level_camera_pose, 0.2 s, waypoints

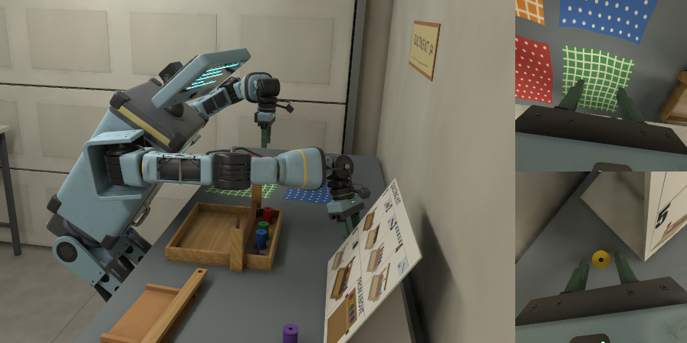R 288 607 1229, 26 93 -24, -67 0 -74, 46. L 45 480 1773, -1 100 0, -21 0 -98, 59. Base. Camera 662, 1 32 95, 100 -3 0
R572652557526593476433500426046 L511620693499600500479500402059 B500500500

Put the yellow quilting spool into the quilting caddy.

R573655556526593476433500426046
